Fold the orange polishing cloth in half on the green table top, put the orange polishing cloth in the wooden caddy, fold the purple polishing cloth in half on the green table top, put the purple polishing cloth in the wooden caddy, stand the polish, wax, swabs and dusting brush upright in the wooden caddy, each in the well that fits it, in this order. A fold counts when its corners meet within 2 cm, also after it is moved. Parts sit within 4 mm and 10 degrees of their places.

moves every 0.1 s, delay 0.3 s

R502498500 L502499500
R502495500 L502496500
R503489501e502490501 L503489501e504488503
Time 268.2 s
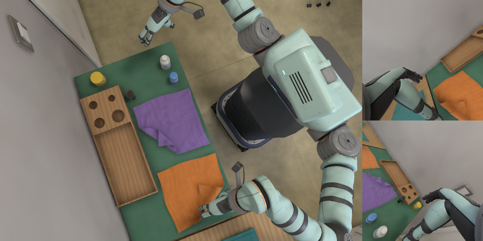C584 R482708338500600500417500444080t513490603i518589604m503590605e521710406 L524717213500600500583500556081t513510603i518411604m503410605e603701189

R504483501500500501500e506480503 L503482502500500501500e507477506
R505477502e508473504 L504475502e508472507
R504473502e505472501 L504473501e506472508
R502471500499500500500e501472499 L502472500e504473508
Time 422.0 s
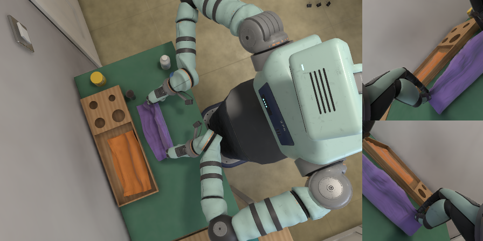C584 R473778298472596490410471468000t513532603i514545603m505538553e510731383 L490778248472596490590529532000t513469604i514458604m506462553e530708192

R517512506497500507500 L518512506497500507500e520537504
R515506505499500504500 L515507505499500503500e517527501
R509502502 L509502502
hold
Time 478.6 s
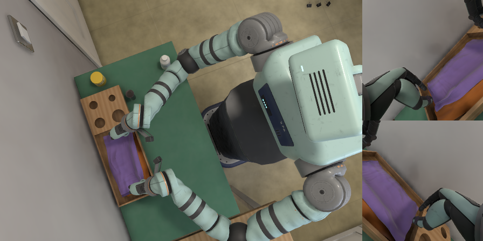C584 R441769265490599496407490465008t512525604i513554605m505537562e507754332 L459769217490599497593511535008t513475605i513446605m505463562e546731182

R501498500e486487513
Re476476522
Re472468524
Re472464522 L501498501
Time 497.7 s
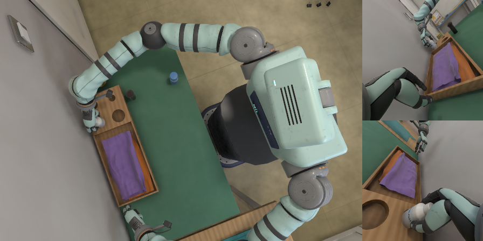C584 R417773278500600500484500401032t512516604i517561605m503561605e478724344 L453774195479596517574527439007t512474605i513447605m505463563e551739166

Rt500499500i500502500m500502500
Rt500498500i500502500m500502500
Rt500495500i500506500m500506500
Rt501496500i500505500
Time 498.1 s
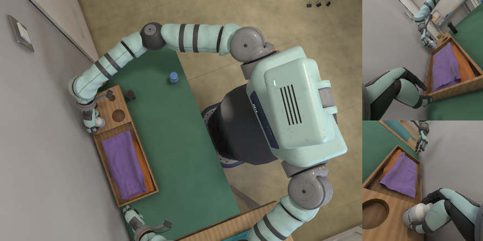C584 R417774278500600500484500401037t512513605i518563605m503562605e478724344 L453774195479596517574527439007t512474605i513447605m505463563e551739166

Rt501498500
hold
hold
hold
R501488501
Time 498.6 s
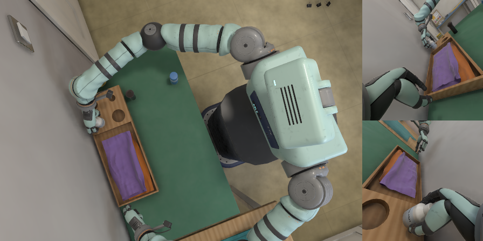C584 R417774278500600500484500401046t513509605i518569605m503568605e478724344 L453774195479596517574527439007t512474605i513447605m505463563e551739166

R501476501
R502464500
R502459503t500498500i500502500m500503500
R500467517501501500500t500493500i500508500m500509500
R499480533500502499500t500492500i500508500
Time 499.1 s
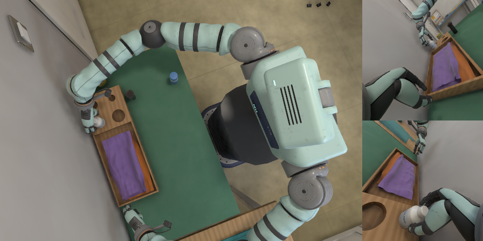C584 R417767278500600500484500401046t513509605i518569605m503568605e477722345 L453774195479596517574527439007t512474605i513447605m505463563e551739166

R498491543500502499500t500494500
R498497547500502500500e508496526
R498500548500503500500
R498500548500503500500
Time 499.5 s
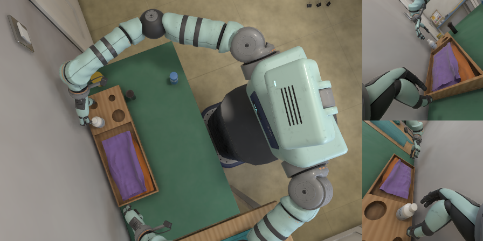C584 R416756288500600500482500402060t513503605i518576605m503576605e478715351 L453774195479596517574527439007t512474605i513447605m505463563e551739166

R499503547501503500500
R498507544
R499519535500501499500
R500528525500501500500
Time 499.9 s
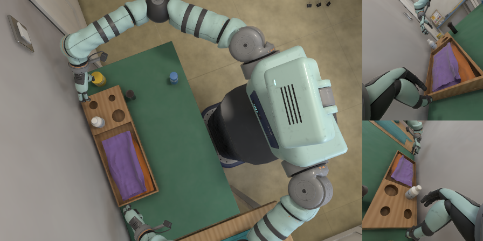C584 R415756309500600500478500403063t513501605i518577605m503577605e482714363 L453774195479596517574527439007t512474605i513447605m505463563e551739166

R500526515
R501518508
R502508503
hold
